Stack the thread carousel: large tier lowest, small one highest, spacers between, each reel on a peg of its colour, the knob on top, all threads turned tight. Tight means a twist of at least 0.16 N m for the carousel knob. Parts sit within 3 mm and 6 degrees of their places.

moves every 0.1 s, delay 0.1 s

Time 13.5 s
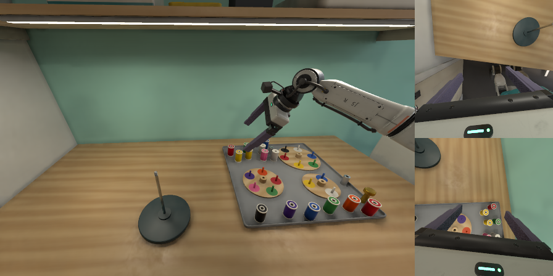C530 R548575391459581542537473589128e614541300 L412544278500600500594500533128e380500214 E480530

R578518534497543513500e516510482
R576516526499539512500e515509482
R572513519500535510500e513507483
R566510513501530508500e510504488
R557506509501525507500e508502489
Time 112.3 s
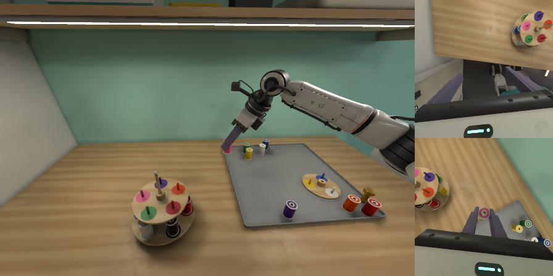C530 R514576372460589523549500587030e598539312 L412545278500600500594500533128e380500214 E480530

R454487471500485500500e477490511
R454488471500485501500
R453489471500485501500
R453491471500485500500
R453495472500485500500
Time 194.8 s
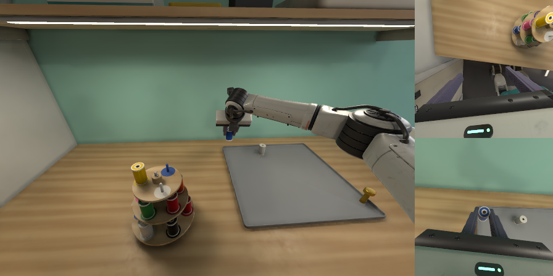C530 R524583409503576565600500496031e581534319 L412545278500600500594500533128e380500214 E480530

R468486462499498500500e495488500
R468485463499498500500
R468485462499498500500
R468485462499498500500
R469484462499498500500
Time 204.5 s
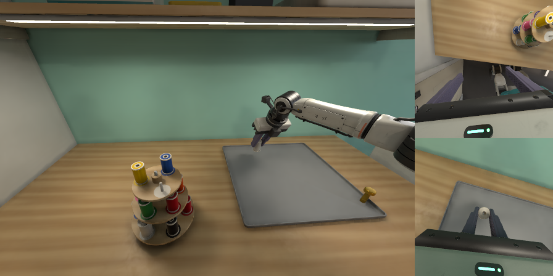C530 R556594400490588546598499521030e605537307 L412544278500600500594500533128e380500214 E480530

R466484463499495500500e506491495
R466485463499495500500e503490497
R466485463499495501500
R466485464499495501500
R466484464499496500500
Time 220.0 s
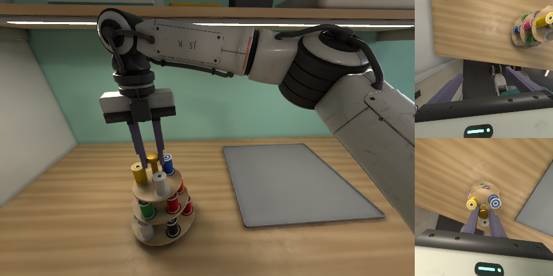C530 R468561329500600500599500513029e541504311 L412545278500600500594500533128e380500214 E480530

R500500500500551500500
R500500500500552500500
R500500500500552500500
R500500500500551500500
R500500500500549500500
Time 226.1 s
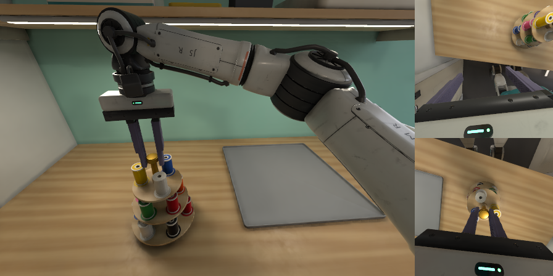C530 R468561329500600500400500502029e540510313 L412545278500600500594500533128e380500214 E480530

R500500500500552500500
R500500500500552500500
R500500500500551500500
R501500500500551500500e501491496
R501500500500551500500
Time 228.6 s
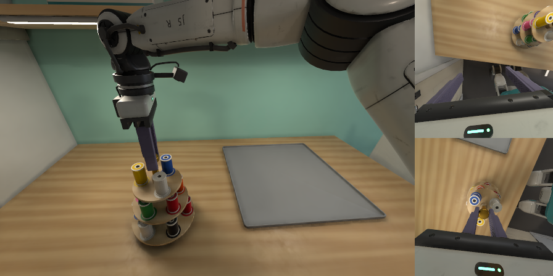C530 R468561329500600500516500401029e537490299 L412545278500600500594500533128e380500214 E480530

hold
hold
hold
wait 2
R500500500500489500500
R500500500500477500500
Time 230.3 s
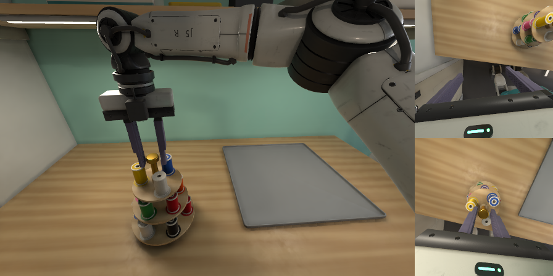C530 R468561329500600500593500536039e540500308 L412545278500600500594500533128e380500214 E480530

R500500500500449500500e500506504
R500500500500450500500
R500500500500450500500
R500501500500450500500
R500500500500450500500
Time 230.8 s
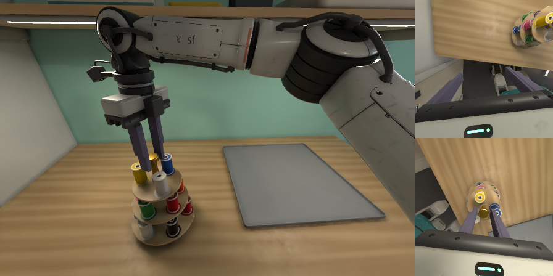C530 R468561329500600500522500597039e540504311 L412545278500600500594500533128e380500214 E480530

R500500500500450500500
R500500500500450500500
R500500500500450500500e500503502
R500500500500449499500
R500500500500449499500
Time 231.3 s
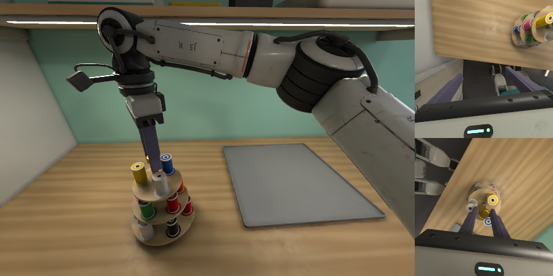C530 R468561329500600500432500574039e540508312 L412545278500600500594500533128e380500214 E480530

R499501500500450500500
R500500500500450500500
R501500500500450500500
R500500500500450500500
R500500500500450500500
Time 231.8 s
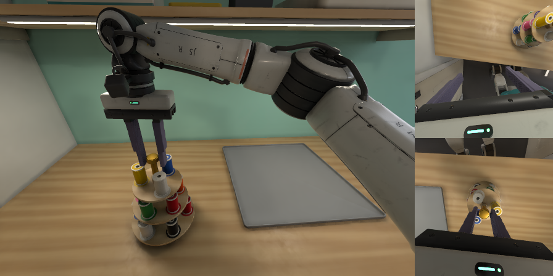C530 R468561329500600500401500486039e540512314 L412545278500600500594500533128e380500214 E480530

R500500500500451499500
R500500500500460499500
R499500500500472500481
R500500500500485500500
hold
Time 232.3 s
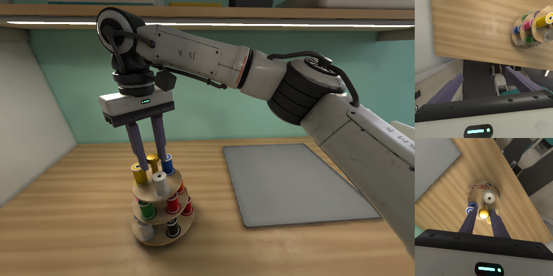C530 R468561329500600500436500423039e539514315 L412545278500600500594500533128e380500214 E480530

hold
hold
hold
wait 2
R500500500500511500500
R500500500500524500500e502494498
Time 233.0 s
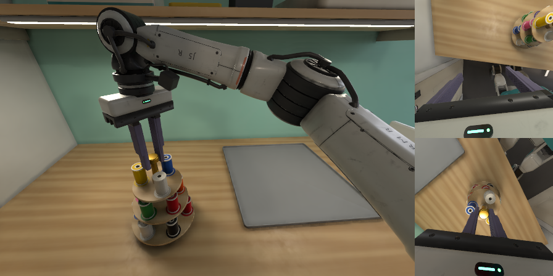C530 R468561329500600500432500427029e539514315 L412545278500600500594500533128e380500214 E480530

R500500500500536500500
R500500500500545500500
R500500500500549500500
R500500500500551500500
R500500500500551500500
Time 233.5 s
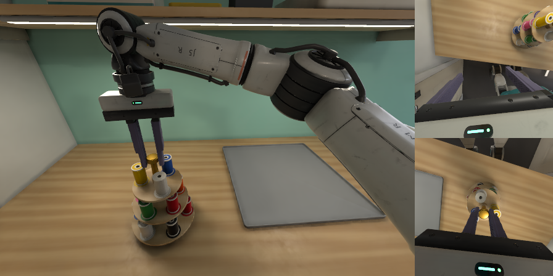C530 R468561329500600500400500502029e540511314 L412545278500600500594500533128e380500214 E480530

R500500500500550500500
R500500500500550500500
R500500500500550500500e501491496
R501500500500550500500
R501500500500551500500
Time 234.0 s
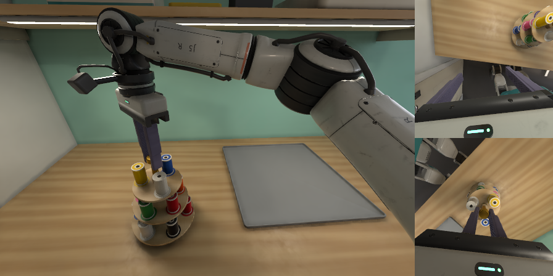C530 R468561329500600500445500584029e540507312 L412545278500600500594500533128e380500214 E480530

R501500500500551499500
R501500500500550499500
R501500500500550500500
R501500500500550500500e500490495
R501500500500550500500
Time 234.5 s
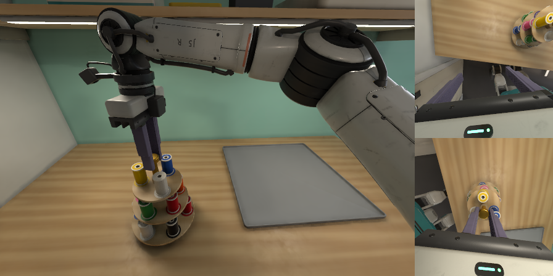C530 R468561329500600500538500592029e540503310 L412545278500600500594500533128e380500214 E480530

R501500500500551500500
R501500500500551500500
R501500500500550499500
R501500500500550500500
R501500500500550500500
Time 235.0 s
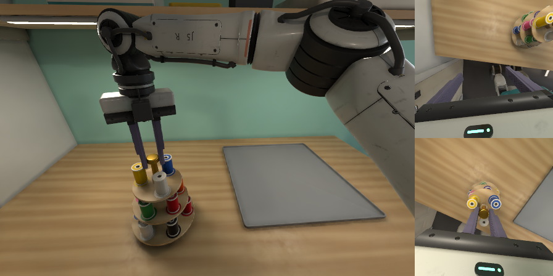C530 R468561329500600500598500520029e540499307 L412545278500600500594500533128e380500214 E480530

R501500500500550500500e497489491
R500500500500550500500
R500500500500551500500
R500500500500551500500
R500500500500550499500
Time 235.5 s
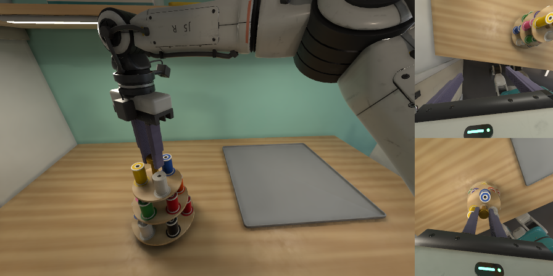C530 R468561329500600500572500430029e539493303 L412545278500600500594500533128e380500214 E480530

R500500500500548499500
R500500500500539500500
R500499500500528500510
R500499500500516500500
hold
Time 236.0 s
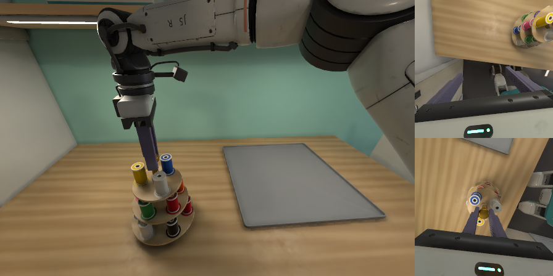C530 R468561329500600500516500401029e537490300 L412545278500600500594500533128e380500214 E480530

hold
hold
hold
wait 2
R500501500500489500500
R500501500500477500500
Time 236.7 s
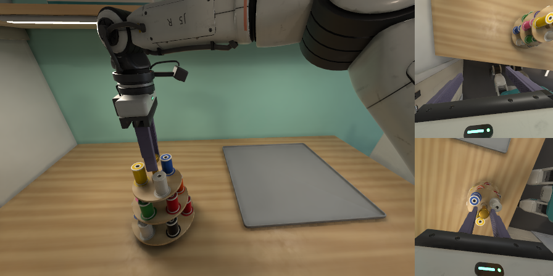C530 R468561329500600500522500402039e538491300 L412545278500600500594500533128e380500214 E480530

R500500500500464500500
R500500500500454500500e502506506
R501500500500451500500
R500500500500450500500
R500500500500450500500
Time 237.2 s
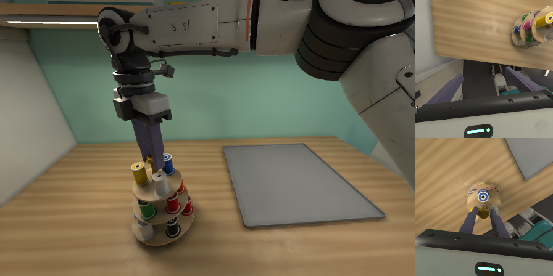C530 R468561329500600500588500452039e539495304 L412545278500600500594500533128e380500214 E480530

R500500500500450500500
R500500500500449500500
R500500500500449500500
R500500500500450500500
R500500500500450500500e500505504
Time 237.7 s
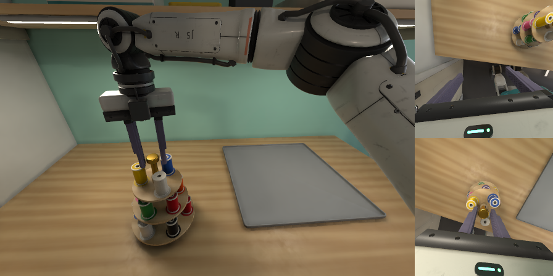C530 R468561329500600500589500545039e540500308 L412545278500600500594500533128e380500214 E480530

R500500500500450500500
R500500500500450500500
R500500500500449500500
R500500500500449500500
R500500500500450500500
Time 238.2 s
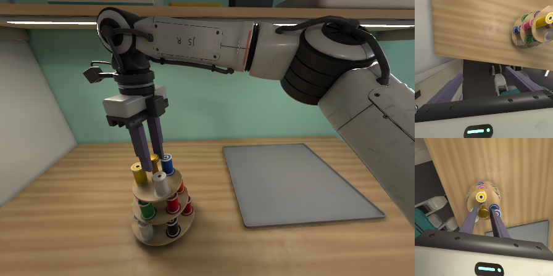C530 R468561329500600500512500599039e540504311 L412545278500600500594500533128e380500214 E480530

R500501500500450500500
R500500500500450500500
R500500500500450500500e499504502
R500500500500449500500
R500500500500449499500
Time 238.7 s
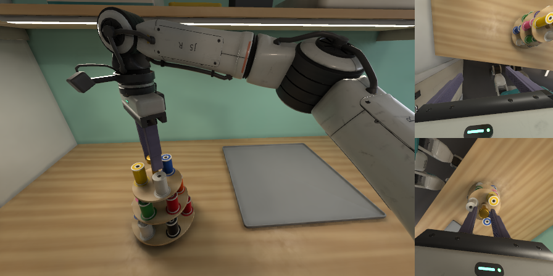C530 R468561329500600500425500566039e540508313 L412545278500600500594500533128e380500214 E480530

R500500500500450499500
R499500500500450500500
R500500500500450500500
R500500499500449500500
R500500500500449500500
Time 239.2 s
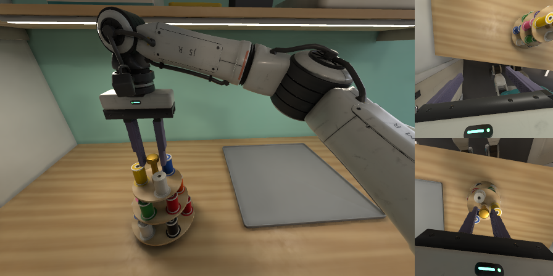C530 R468561329500600500403500475039e540512314 L412545278500600500594500533128e380500214 E480530

R500501500500452500500
R500500500500461499500e499501500
R500500500500472499481
R500500500500485500500
hold
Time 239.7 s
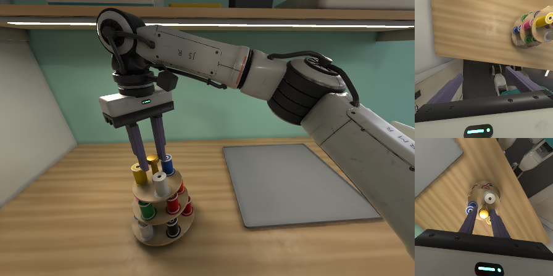C530 R468561329500600500437500422039e539514315 L412545278500600500594500533128e380500214 E480530

hold
hold
hold
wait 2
R500500500500511500500
R500500500500524500500
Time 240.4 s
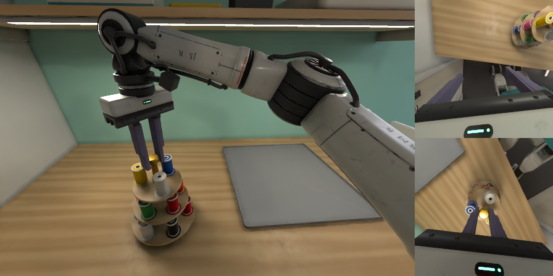C530 R468561329500600500432500427029e539514315 L412545278500600500594500533128e380500214 E480530

R500500500500536500500
R500500500500545500500
R500500500500549500500
R500500500500550500500
R500500500500550500500e501491496
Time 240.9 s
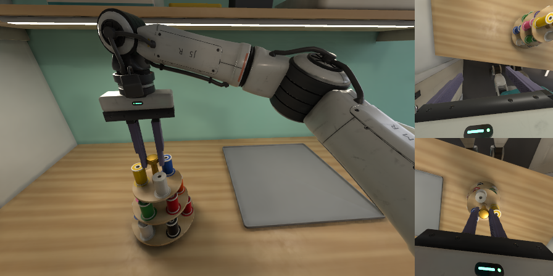C530 R468561329500600500400500501029e540512314 L412545278500600500594500533128e380500214 E480530

R500500500500551500500
R500500500500551500500
R500500500500550500500
R500500500500550500500
R501500500500550500500
